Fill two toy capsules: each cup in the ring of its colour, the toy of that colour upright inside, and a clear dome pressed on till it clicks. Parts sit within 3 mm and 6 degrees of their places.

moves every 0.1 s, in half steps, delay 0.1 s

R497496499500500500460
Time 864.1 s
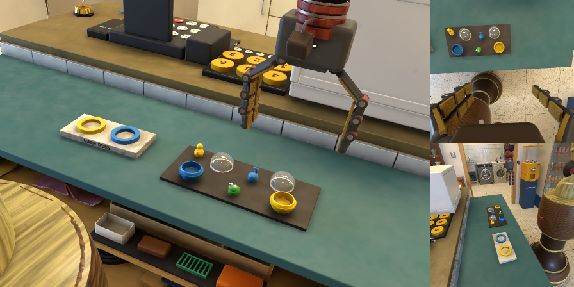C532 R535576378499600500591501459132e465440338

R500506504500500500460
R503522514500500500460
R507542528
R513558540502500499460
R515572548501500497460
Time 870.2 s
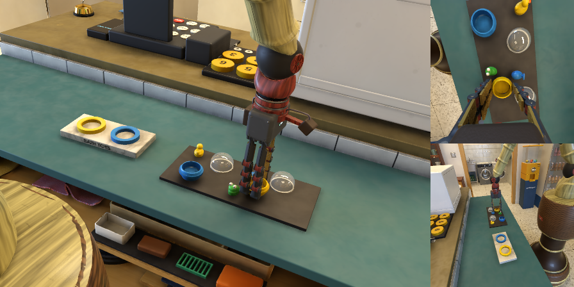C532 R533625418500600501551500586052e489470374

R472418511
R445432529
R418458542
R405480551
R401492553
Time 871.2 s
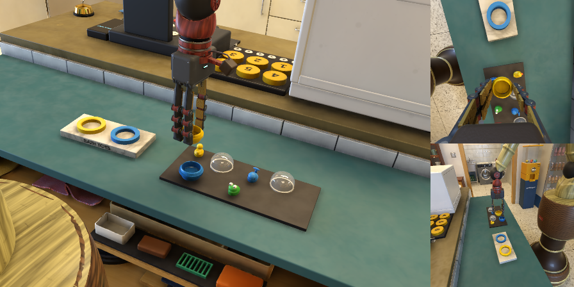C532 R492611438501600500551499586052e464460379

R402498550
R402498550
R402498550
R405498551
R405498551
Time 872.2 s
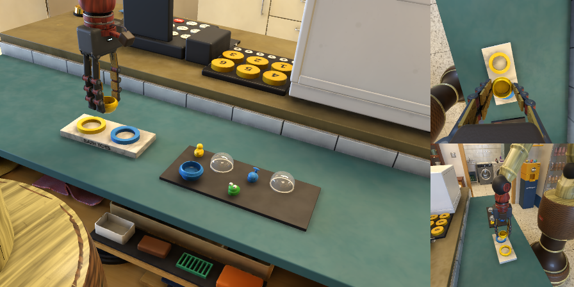C532 R438611467501600500551500586051e435465394

R451506524
R468510516
R480512510
R490512503
R496508500
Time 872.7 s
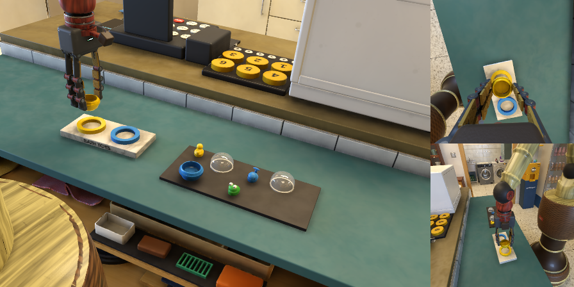C532 R429615471500600500551500586051e431469398

hold
hold
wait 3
R504498498
hold
R503496496
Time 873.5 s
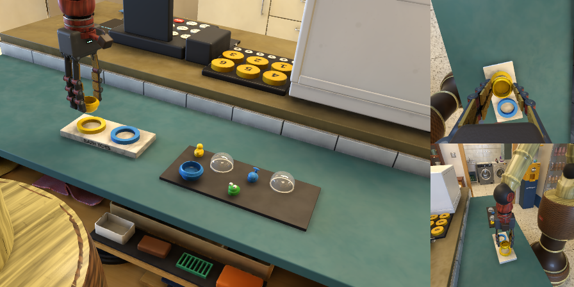C532 R429616471500600500551500586051e431470399

hold
hold
R502514495
R505532491
R505540491
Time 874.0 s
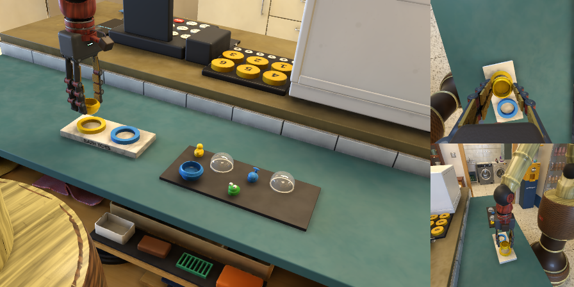C532 R430619470500600500551500586051e431472400

R502536495
R501528493
R500520496
R501510497
R501506497
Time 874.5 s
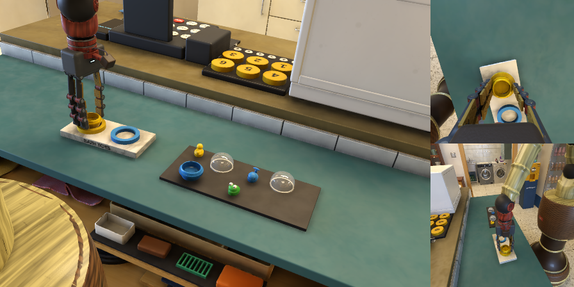C532 R430627470500600500551500586051e431476403

hold
hold
R501496497
hold
hold
hold
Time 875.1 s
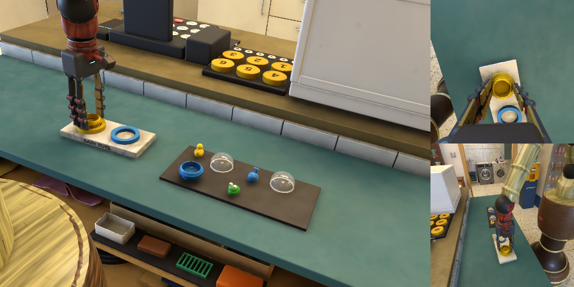C532 R430627470500600500551500586051e431476403

R501496497500500500511
hold
hold
hold
hold
hold
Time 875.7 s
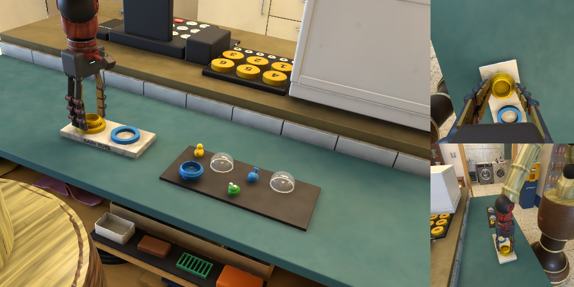C532 R430627470500600500551500586063e431476403

hold
hold
R503480496
R507462492500500500507
R526446481
R547442468
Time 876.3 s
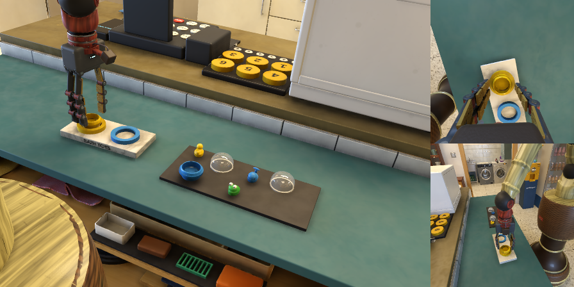C532 R432621468500600500551500586063e433471399

R568456456
R581478447
R586494443
R587496442
R587498442
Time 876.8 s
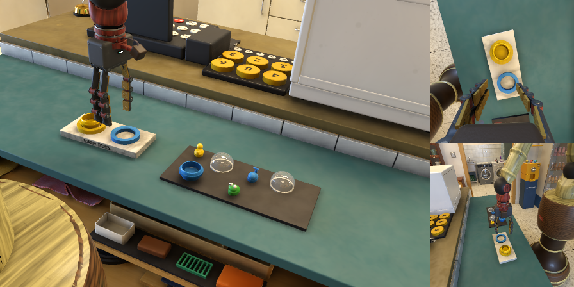C532 R454615455500600501551500586070e444464390

R587496442
R587496442
R587498442
R587498442
R587498442
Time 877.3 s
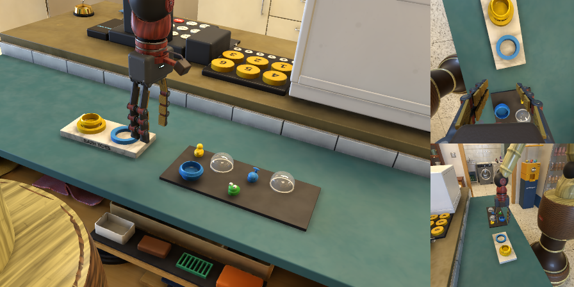C532 R477615441499600501551500586070e456461382

R581500447
R570504452
R556508464
R542512473
R526514481
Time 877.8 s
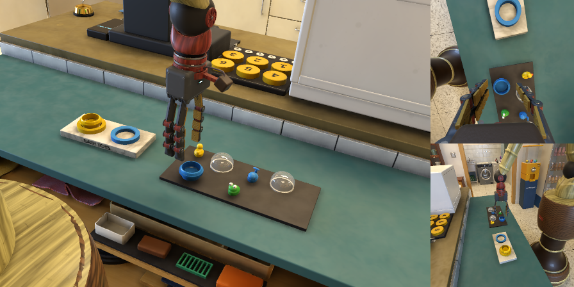C532 R495617430499600501551500586070e466461378

R514514489
R505512493
R503508496
R501504497
hold
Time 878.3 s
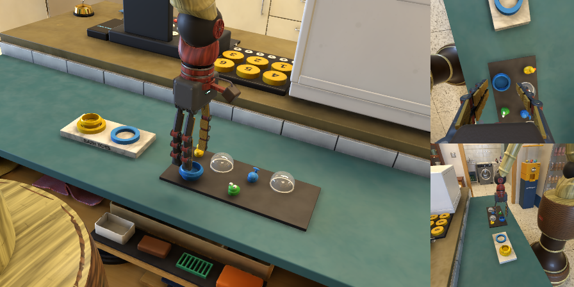C532 R497621429500600500551500586070e468463379

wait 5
R499496498
hold
hold
R499498498
R499500498
R500512496
R499524494
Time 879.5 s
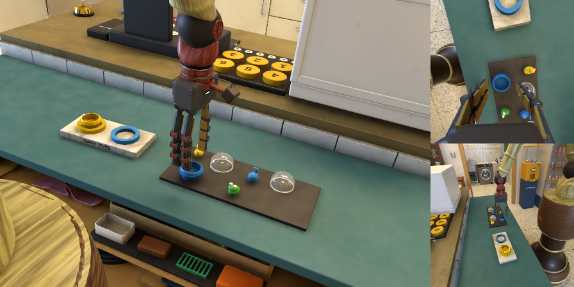C532 R497621429500600500551500586070e468464380

R500528496
R501526497
R499520498
R499514498500500500479
R499506498
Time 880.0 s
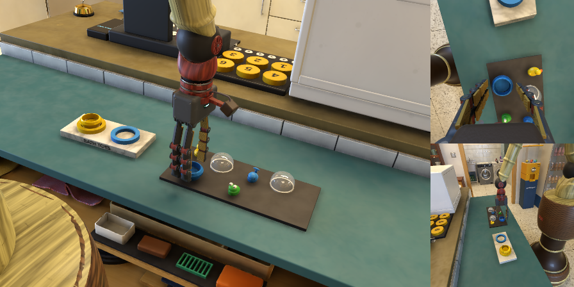C532 R497629428500600500551500586070e470469383

R499502498
hold
R501498497
hold
hold
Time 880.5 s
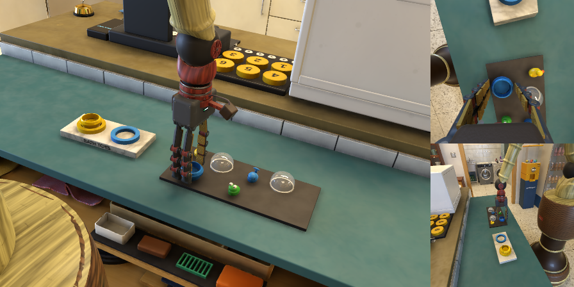C532 R497630428500600500551500586055e471469383

hold
hold
R499476498
R497454499
R490430507
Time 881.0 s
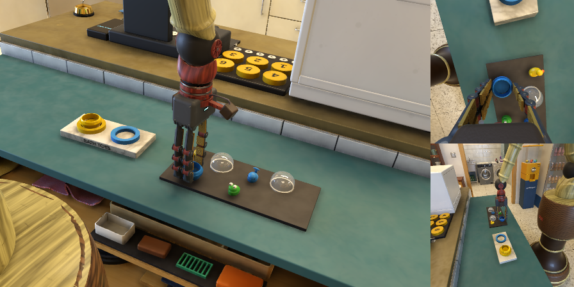C532 R497627428500600500551500586052e469466381

R477422516
R453434536
R431458554
R422480567
R418492569
